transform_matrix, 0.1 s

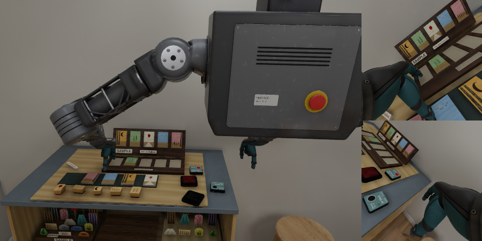R 394 -60 123, -1 0 -100, 94 34 -1, 53, tips 15 0 124, 15 93 125, 6 44 74, -10 40 66. L 443 581 63, 0 0 -100, -100 1 0, 93, tips 15 7 124, 24 -101 125, 6 -101 125, -10 -40 66. Base. Camera -620 209 652, 95 3 -33, 4 -100 2
right matrix: -0.336 0.942 -0.013 0.394 0.942 0.336 0.004 -0.060 0.008 -0.010 -1.000 0.123; gripper: 0.053; thumb: 0.015 0.000 0.124; index: 0.015 0.093 0.125; middle: 0.006 0.044 0.074; ring: -0.010 0.040 0.066
left matrix: -0.008 -1.000 0.005 0.443 -1.000 0.008 0.004 0.581 -0.005 -0.005 -1.000 0.063; gripper: 0.093; thumb: 0.015 0.007 0.124; index: 0.024 -0.101 0.125; middle: 0.006 -0.101 0.125; ring: -0.010 -0.040 0.066
base: 0.000 0.000 0.000

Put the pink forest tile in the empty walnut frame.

right matrix: -0.336 0.942 -0.012 0.394 0.942 0.336 0.004 -0.060 0.007 -0.010 -1.000 0.123; ring: -0.010 0.041 0.066
left matrix: -0.013 -1.000 0.005 0.408 -1.000 0.013 0.004 0.617 -0.004 -0.005 -1.000 0.059; thumb: 0.015 0.008 0.124
